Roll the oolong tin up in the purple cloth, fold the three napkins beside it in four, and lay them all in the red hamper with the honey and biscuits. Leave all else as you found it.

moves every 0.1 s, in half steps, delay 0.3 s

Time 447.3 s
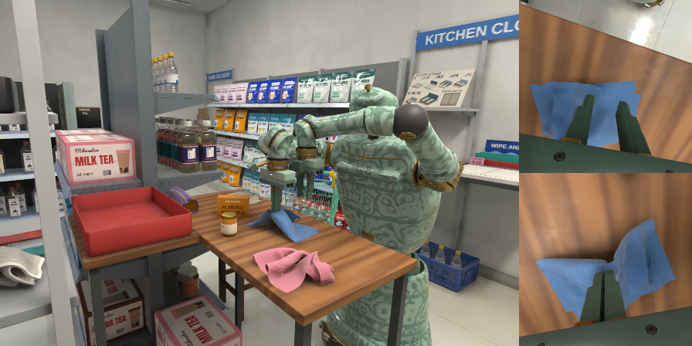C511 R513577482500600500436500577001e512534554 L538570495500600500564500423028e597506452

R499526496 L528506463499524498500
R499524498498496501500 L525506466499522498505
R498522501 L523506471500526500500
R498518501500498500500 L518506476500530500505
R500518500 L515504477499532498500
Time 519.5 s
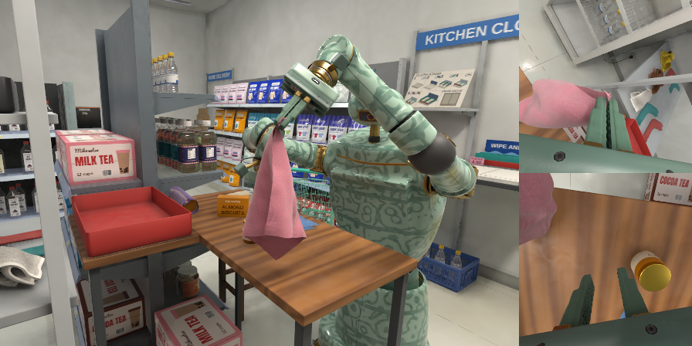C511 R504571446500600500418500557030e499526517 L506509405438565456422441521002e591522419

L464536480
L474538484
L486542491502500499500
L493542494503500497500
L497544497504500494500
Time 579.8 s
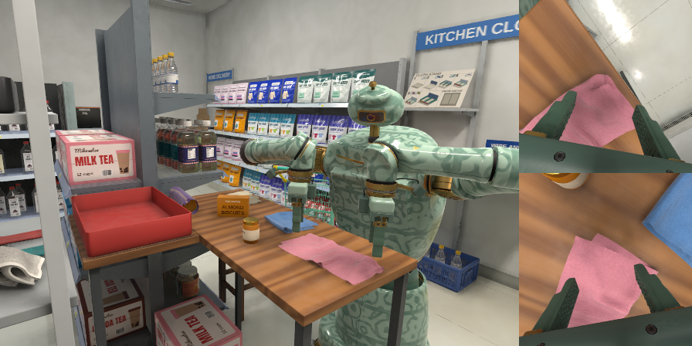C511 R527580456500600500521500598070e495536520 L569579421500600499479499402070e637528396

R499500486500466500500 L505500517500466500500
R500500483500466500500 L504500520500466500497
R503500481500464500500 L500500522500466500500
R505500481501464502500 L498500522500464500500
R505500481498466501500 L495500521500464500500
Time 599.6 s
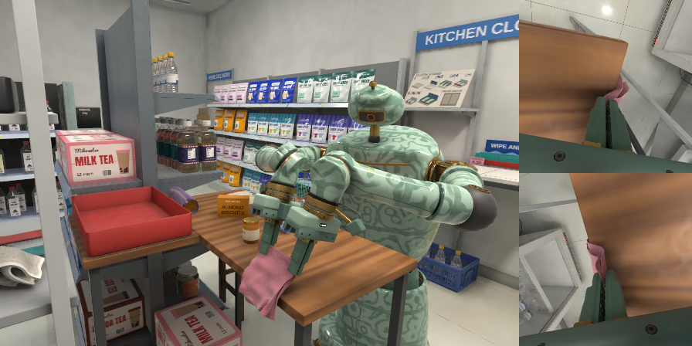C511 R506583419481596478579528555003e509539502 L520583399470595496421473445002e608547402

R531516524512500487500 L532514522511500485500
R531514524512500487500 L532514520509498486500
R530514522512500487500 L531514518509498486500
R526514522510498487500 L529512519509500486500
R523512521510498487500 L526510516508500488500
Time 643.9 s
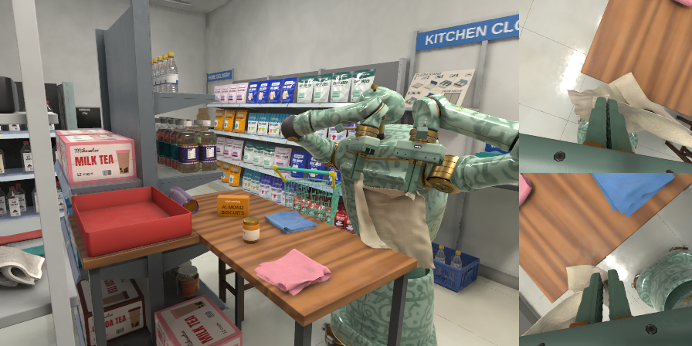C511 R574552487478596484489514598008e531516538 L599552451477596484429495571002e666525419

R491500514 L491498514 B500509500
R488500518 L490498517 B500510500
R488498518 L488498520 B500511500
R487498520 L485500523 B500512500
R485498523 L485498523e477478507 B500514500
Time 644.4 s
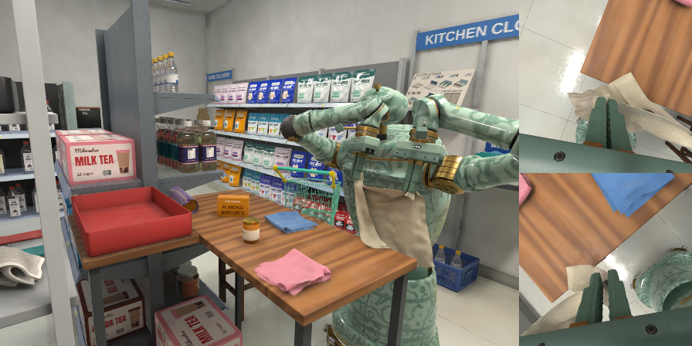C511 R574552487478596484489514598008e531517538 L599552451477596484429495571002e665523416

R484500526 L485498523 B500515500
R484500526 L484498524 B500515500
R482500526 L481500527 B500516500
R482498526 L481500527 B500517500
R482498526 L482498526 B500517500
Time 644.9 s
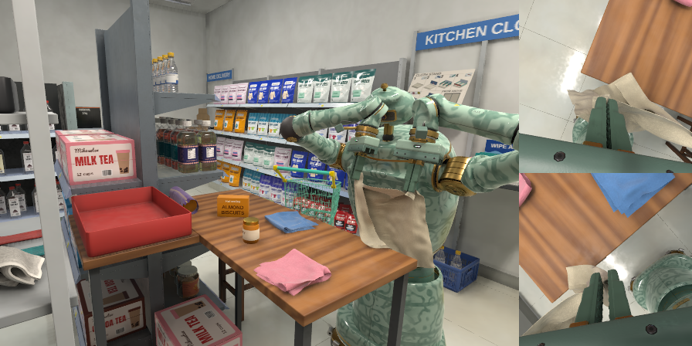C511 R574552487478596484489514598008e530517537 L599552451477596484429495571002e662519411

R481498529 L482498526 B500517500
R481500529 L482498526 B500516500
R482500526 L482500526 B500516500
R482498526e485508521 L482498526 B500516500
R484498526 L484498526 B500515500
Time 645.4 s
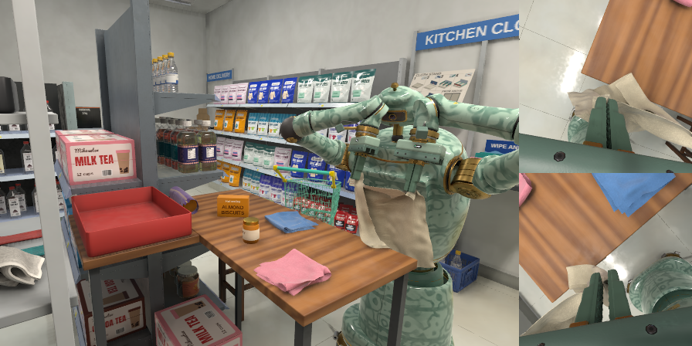C511 R574552487478596484489514598008e530518537 L599552451477596484429495571002e659514406

R484500524 L484498526 B500515500
R485500523 L484498524 B500514500
R487498520 L486500519 B500513500
R488498520 L488500518 B500512500
R490498517500502500500 L490500517 B500510500
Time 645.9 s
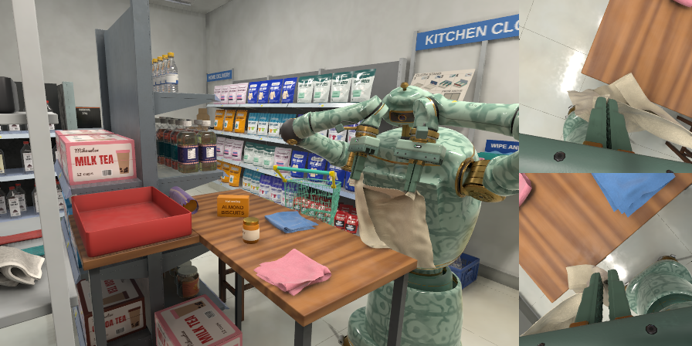C511 R574552487478596484489514598008e531519536 L599552451477596484429495571002e655510402

R491500514 L491498516 B500508500
R493500514 L493498514 B500507500
R496498510 L495498509 B500506500
R496498506 L496498506 B500505500
L498498505
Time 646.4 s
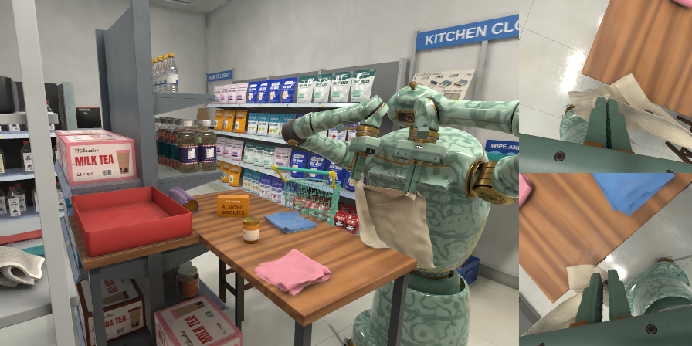C511 R574552487477596484490514599008e532520537 L600552451477596484429495571002e653508400

R499500503
hold
hold
R501500502 L501500502
R494504511500502500500 L494504511499504498500
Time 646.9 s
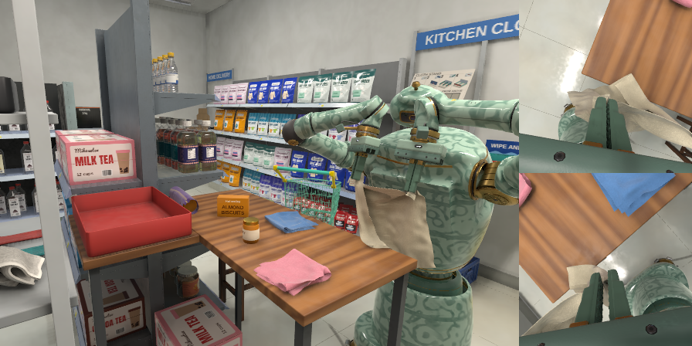C511 R574552486477596484490514599008e532520537 L600552450477596484429495571002e652507399

R486510519499506498500 L486510519499506498500
R480514521499508496500 L480514521499508498500
R479514517499506498500 L481516518499508498500
R482514514499506498500 L482516514499508498500
R484516509501508497500 L482516509499508498500
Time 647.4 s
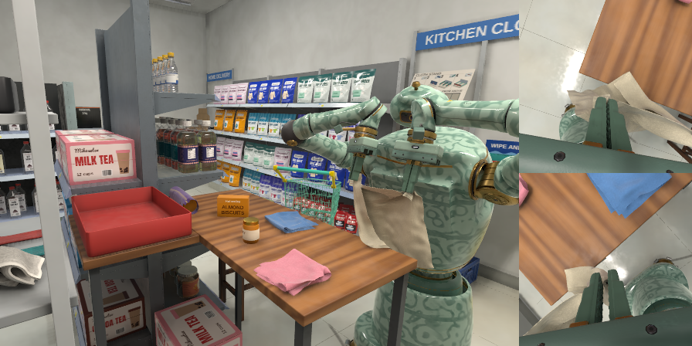C511 R573553488478596484492514599008e531521539 L598553452478596484431496572002e649507400

R480518504501508497500 L480520504499508496500
R475520497501508497500 L477522496500508496500
R470522490499506496500 L470522490501508497500
R466522485499506496500 L466522485501506497500
R463522482501508497500 L462522481499506496500
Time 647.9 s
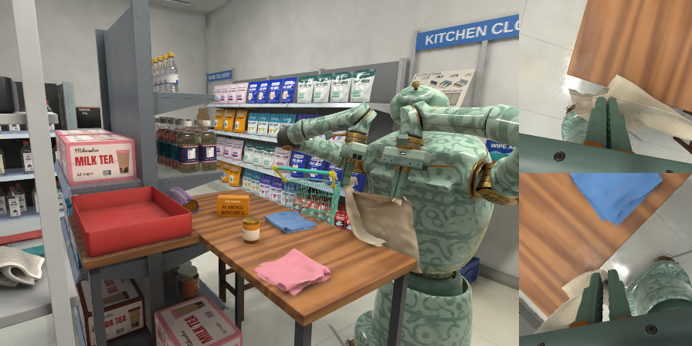C511 R567558491479597486499514599008e528526545 L593558455479597485436498577002e641510401

R461522477501508497500 L461522477499508496500
R461520472499506498500 L462520474
R460518471499506498500 L460518471502502499500
R458518469499506498500 L455516468502500499500
R454518466501506497500 L453516467501500497500
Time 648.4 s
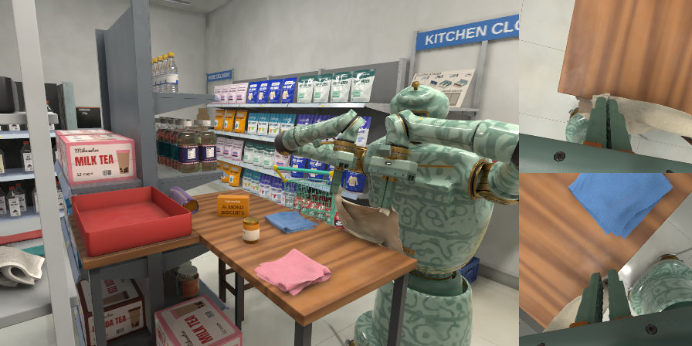C511 R556565486482598488507514599008e525533548 L582565450482598487442500582002e635520399

R452516465500506496500 L452516465501500497500
R452516465499504496500 L451514463502500499500
R454514466499506498500 L452510465502500499500
R457514468500506500500 L455508468
R460512471500502500500 L458506469500500500500
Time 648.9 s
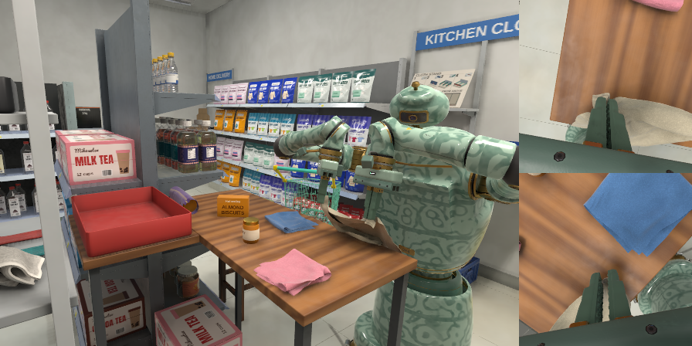C511 R544570477485598490513512598008e525536547 L569570441485598489442500582002e630528399

R464510474499500498500 L461504472502500499500
R466510475499500498500 L462502474
R468510474 L464502474500500500500
R469510476502500499500 L464502474
R470510478 L464502475500500500500
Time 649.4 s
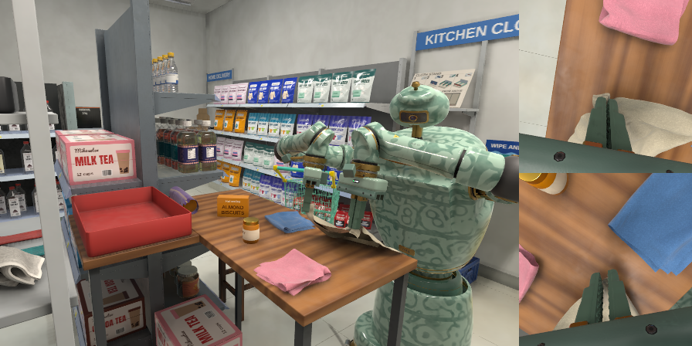C511 R532574469487599490516512598008e526538543 L557572433487599491442500582002e625533401

R471508477 L466502475
R472506479500500500500 L467500477500500500500
R475506480 L470500478
R478506483500500500500 L473500481500500500500
R487504490 L485498489
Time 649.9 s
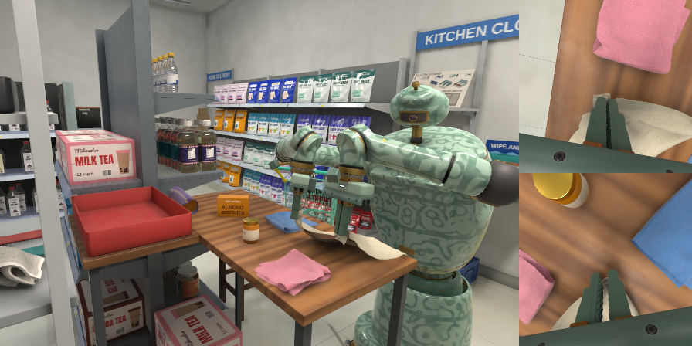C511 R524577463488599492516510598008e527538537 L547573426488599492442500581002e620535405

L495496498500502500500
hold
hold
R504508499500500500510
R506516500499500498526
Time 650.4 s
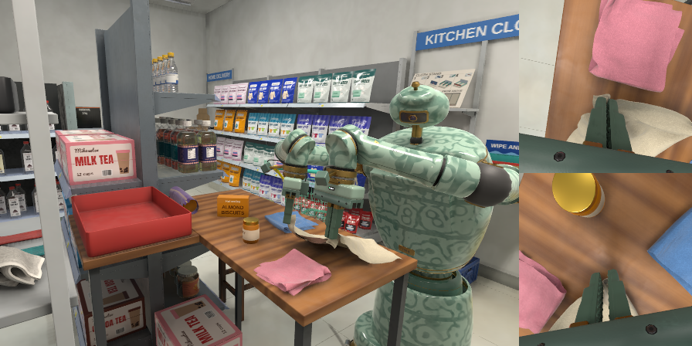C511 R520578460488599492516510598008e528539535 L543573423489599492443500582002e617536408

R504514500
R501502502500500500500
R496476501
R494452502
R505442502502500499500 L501498502506498504500
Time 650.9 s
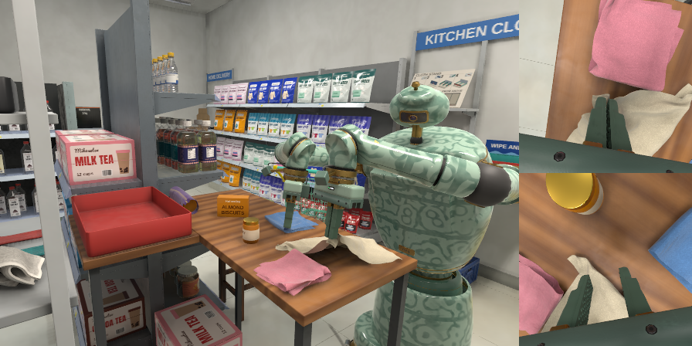C511 R520581460489599492516510598034e528540535 L542573423489599492443500582002e617536408

R520442501503500497500 L499498503514496509500
R535450497503500497500 L500500500518496512500
R543462496503500497500e510484487 L502500499518496512500
R550480495503500497500 L503498497517496510500
R553494494503500497500 L503498497517498510500
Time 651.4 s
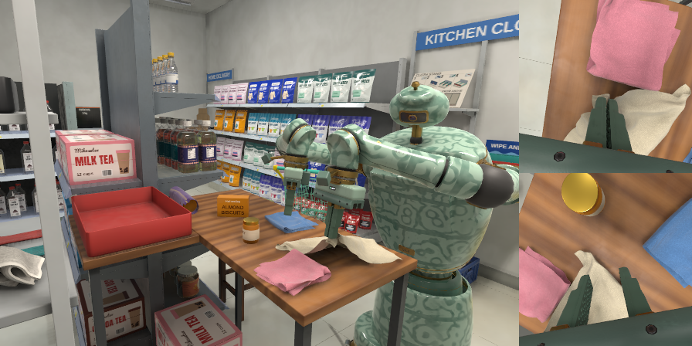C511 R522568460490599493516508598034e530531533 L542573423485599498441492580002e619538405

R556500490504500494500 L504498494518498512500
R559500487504500494500 L505498491520496512500
R566502482502500495500 L504498490519496510500
R572504482502500495497 L504498490517496510500
R576506480502500495497 L506498489518496512500
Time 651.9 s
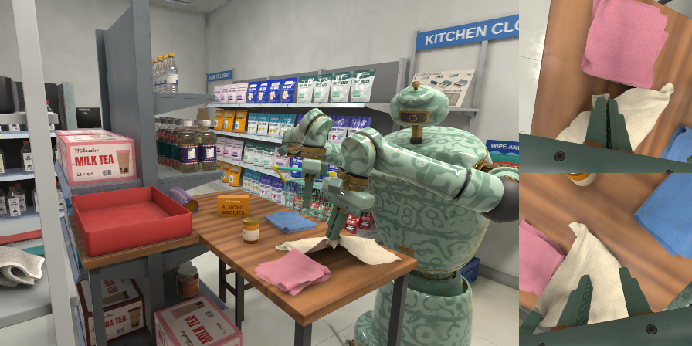C511 R535565458493600496516505599034e532530529 L543573422475596512440475576002e624543400

R583508476503500497500 L508498488518496512500
R588512472505500496500 L509498486517496510500
R582514474504500494500 L509498486515498511500
R554508485 L505498491511498506500
hold
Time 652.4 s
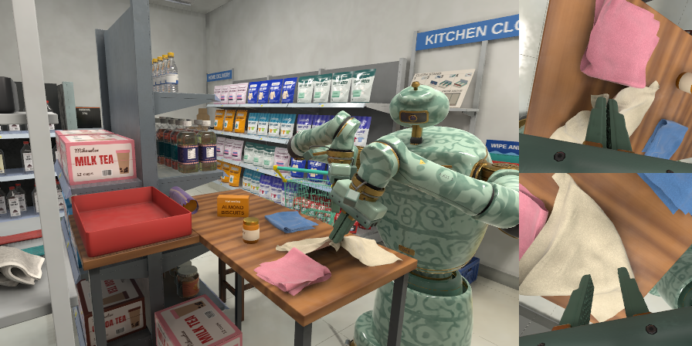C511 R556567451498600499517502599031e539532517 L544573418464589528441455567002e632550395

L499498503500500500500
hold
hold
hold
R524512484500506500500
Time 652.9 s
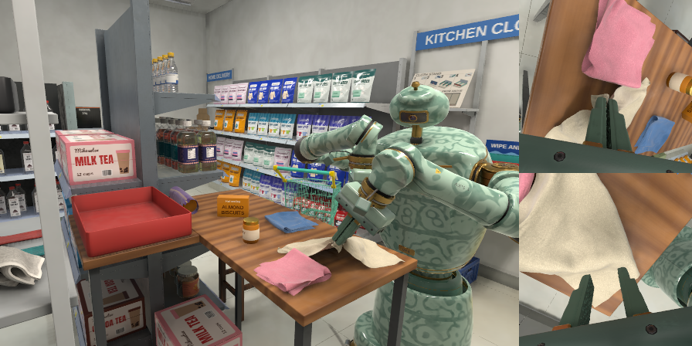C511 R565568448500600500517500599031e541533513 L545573416460586533442449564002e634552394

R546524469500512500500
R552528464498516501500
R547528466498516501500
R543530472498516501500
R540532476500514500500
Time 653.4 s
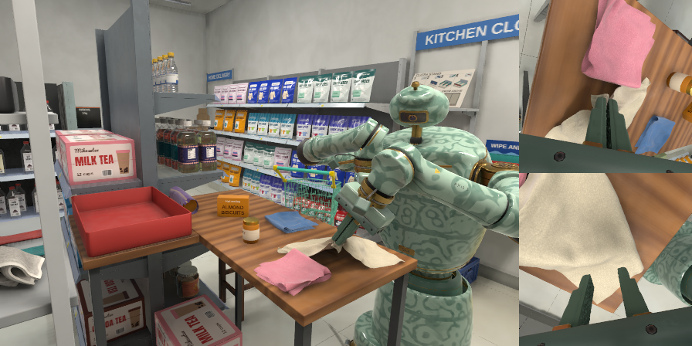C511 R572572444500600501522499597031e546536507 L545573416460586533442449564002e634552394

R532532479500514500500
R529532482498514501500
R525536486498512501500
R523538489499508498500
R518536491499508498500
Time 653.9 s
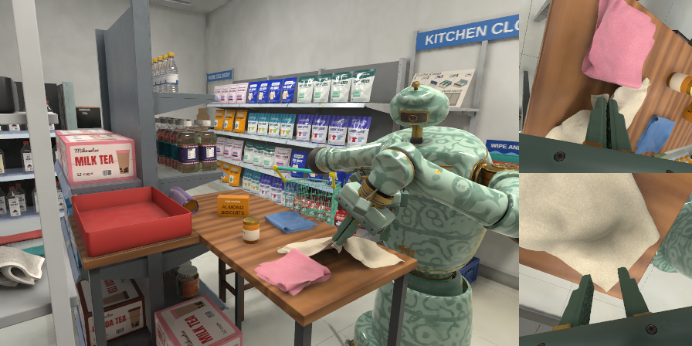C511 R581580437500600501535499594031e552541501 L545573416460586533442449564002e634552394

R513534495500506500500
R506528498
R502520499
R503512501
R501508502
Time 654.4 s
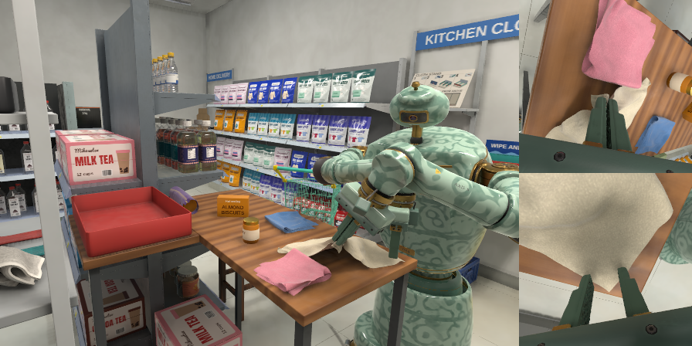C511 R586590434500600501543499590031e555548498 L545573416460586533442449564002e634552394

R501506502
hold
hold
R501506502500500500495
hold
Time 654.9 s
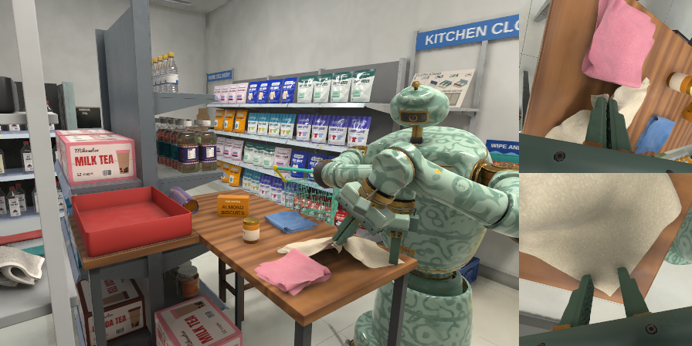C511 R586593434500600500543500590031e556550498 L545573416460586533442449564002e634552394

R500506500
hold
R500506500500500500496
hold
hold
hold
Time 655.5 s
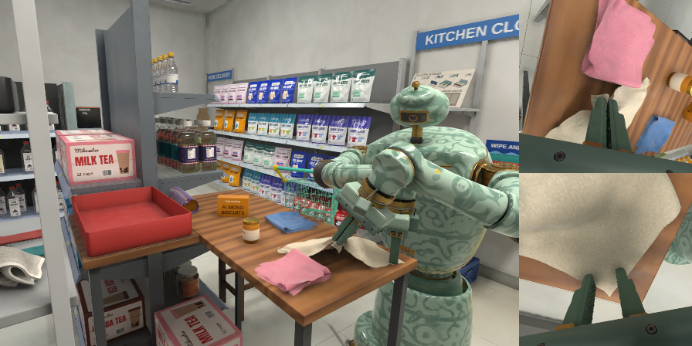C511 R586593434500600500543500590023e556550498 L545573416460586533442449564002e634552394

R500506500500500500495
hold
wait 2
R500506500498500501495
hold
R501506502500500500500
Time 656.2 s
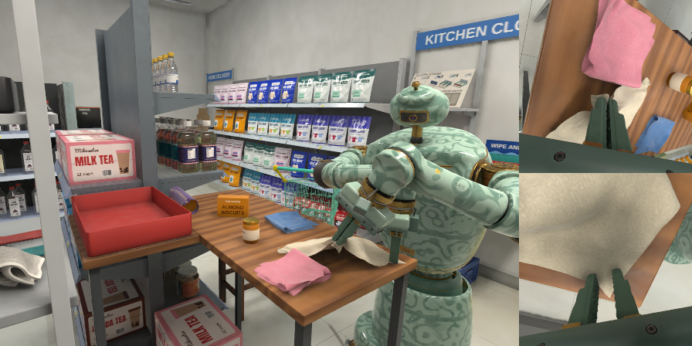C511 R586593434500600500543500590018e556550498 L545573416460586533442449564002e634552394

hold
R500506500500500500496
hold
hold
hold
R500506500500500500497
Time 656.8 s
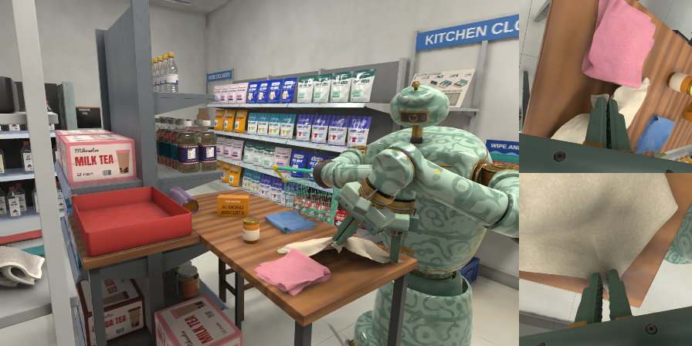C511 R587593434500600500543500590009e555550498 L545573416460586533442449564002e634552394

hold
R500506500500500500504
hold
R500506500500500500495
hold
hold
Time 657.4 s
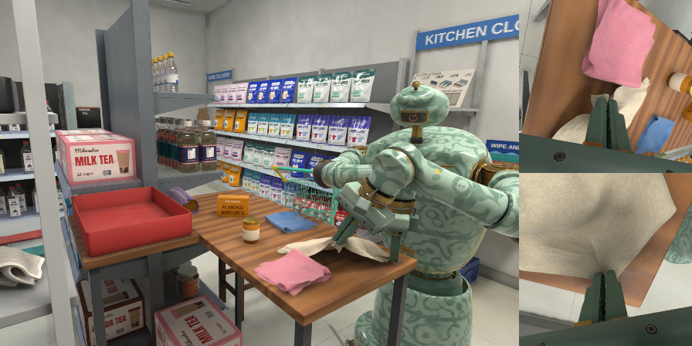C511 R586593434500600500543500590003e555550498 L545573416460586533442449564002e634552394

hold
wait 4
R501490504499494503500 L508492499499496498500
R500474506499488503500 L515486500499492496500
R499462509499486503500 L520482501498490494500
R500458511499486503500 L520482503498490494500
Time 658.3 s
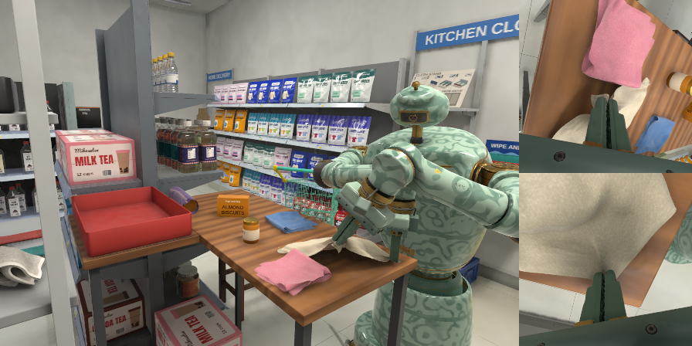C511 R586593434500600500543500590002e555550498 L545573416460586533442449563002e634552394

R498458512499486503500 L520480503500490494500
R499460513500484504500 L520480503500488494500
R496460517500478506500 L520478503500484494500
R495458521500474506500 L523476504500480494500
R493456524498470507500 L522474502500476494500
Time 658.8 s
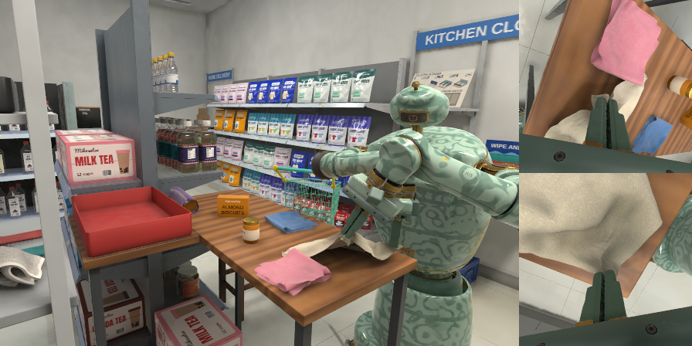C511 R586583436498600498531503595002e554543499 L550568416462588528434453558002e637548392

R491456532499470509500 L525474503500476494500
R488456535499470509500 L525472503500476494500
R487454537501470508500 L527470502498476494500
R486454540501470508500 L527470504500476494500
R485456545499470509500 L527470504500476494500
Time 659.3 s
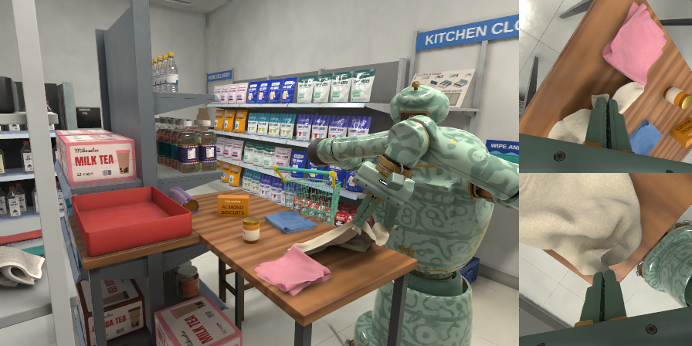C511 R584570444491599495502505600002e550531505 L557561417462591519420458542002e642540391

R485456545499470509500 L527470504500476494500
R485456543501470508500 L528470506500476494500
R485458543501470508500 L529470508500476494500
R486462540499470509500 L530472510500476494500
R487464537499470509500 L529474512500476494500
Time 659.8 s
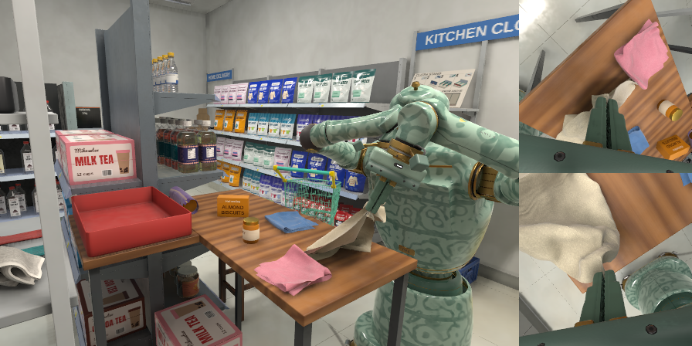C511 R580559454485598491477505597002e545523513 L563554417463592510411462525002e646533390

R488466535501472508500 L527476513500476494500
R489468532504472509500 L526476516499476498500
R488470530504474509500 L527476519500476500500
R488470529504476509500 L527478519501476502500
R488470529506476509500 L528478521501476502500
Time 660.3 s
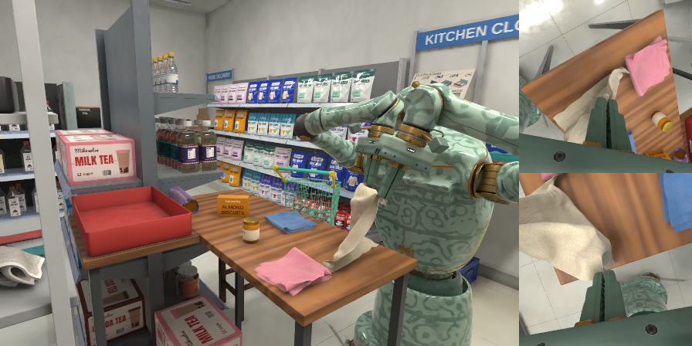C511 R576549465480597486448501585002e541513525 L571546421466594501406466501002e651522392

R490472528506474509500 L529478523501476502500
R490472528505474507500 L530478522501474502500
R491474527505476507500 L531480524500476500500
R491474525504476509500 L530480527500476500500
R491476525504474509500 L531480529501476502500
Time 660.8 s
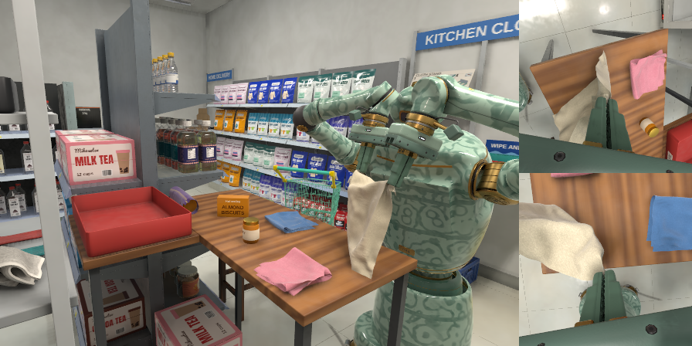C511 R573542471476596485431494572002e541507532 L578541425465594494408465482002e655516393

R491476527506474509500 L533480528501476502500
R491476525506476509500 L533482530503476501500
R490478523506476509500 L532482532501474502500e512468519
R490480523504476509500 L533482534501474502500e505474517
R490482523504474509500 L534482536500476500500e502476516
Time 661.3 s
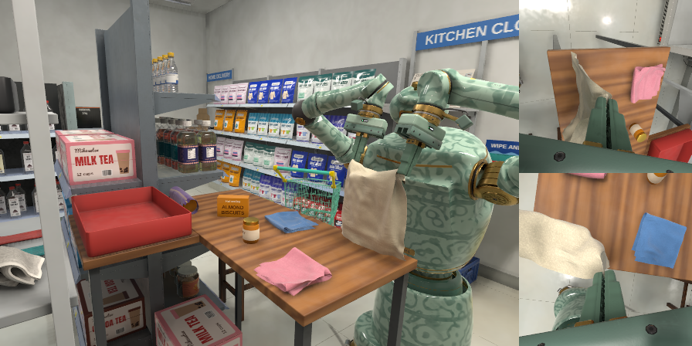C511 R570535478473594482417486553002e541502541 L586536432466593487415464461002e660507397

R491482521505474507500 L534484536500476500500e501476519
R492484518505478507500 L531486535501478502500e501476519
R496490510502486506500 L520492522501486502500e501486513
R500496504 L509496507e500494506
L502500499e498500501
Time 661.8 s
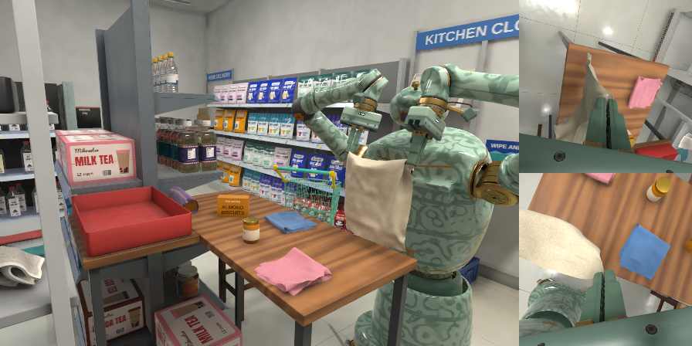C511 R567530484470593479407477530002e541499551 L596532442469593479428462441002e662498403

hold
hold
hold
hold
hold
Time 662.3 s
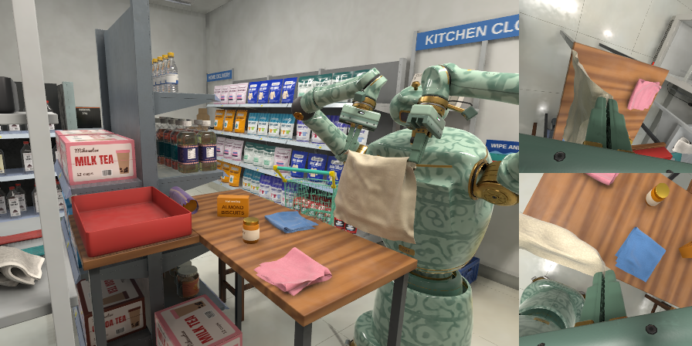C511 R567530485469593478407476528002e541498552 L597531443469593478430462440002e662498404

hold
hold
hold
hold
hold
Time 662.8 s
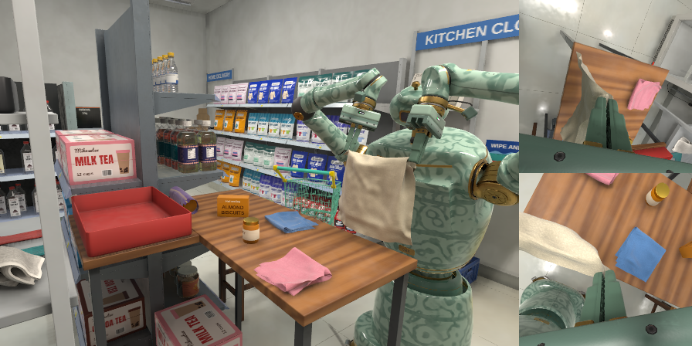C511 R567530485469593478407476528002e541498552 L597531443469593478430462440002e662498404

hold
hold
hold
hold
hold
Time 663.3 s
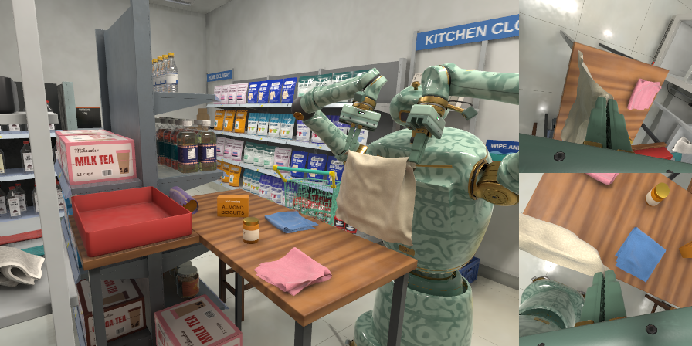C511 R567530485469593478407476528002e541498552 L597531443469593478430462440002e662498404

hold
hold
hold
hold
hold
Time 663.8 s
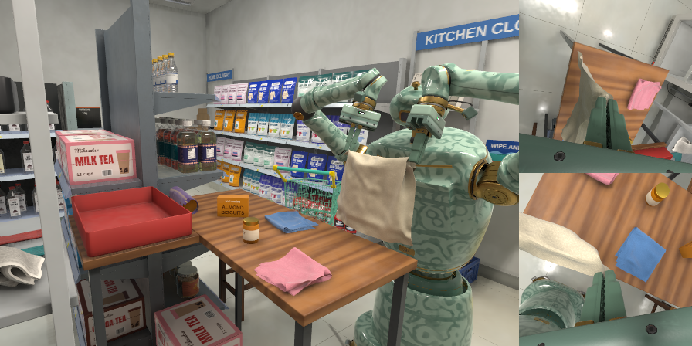C511 R567530485469593478407476528002e541498552 L597531443469593478430462440002e662498404

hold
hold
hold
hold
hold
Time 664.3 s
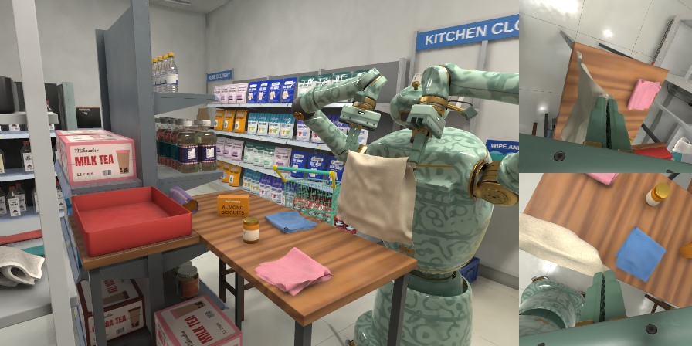C511 R567530485469593478407476528002e541498552 L597531443469593478430462440002e662498404

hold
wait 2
R507510517 L509512516501500497500e488504498
R515522533502500499500 L514524531e478506500
R516526535501500497500 L515530533e482506498
R515528526503500497500 L514534525501500497500
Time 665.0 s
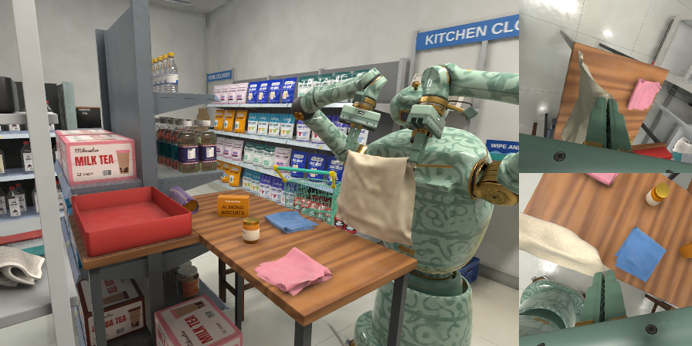C511 R567530485469593478407476528002e541498552 L597531443469593478430462440002e662498404

R513532516 L513540516
R510534509501500497500 L511544511504500499500
R507534506501500497500 L509542505504500499500
R503530503501498497500 L503538503
R494524496503498497500 L494530496501500497500
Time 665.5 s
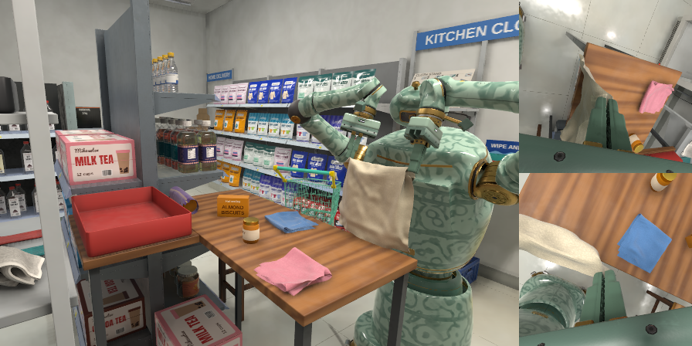C511 R571537492470593480407477528002e538502553 L600540450471593479429464439002e658499403

R482516488503500497500 L481520486502500495500
R469514476503500497500 L467512477
R460512471503500497500 L460512471503500497500
R456512470501500497500 L458512469
R456512470501500497500e489522494 L457512468501500497500
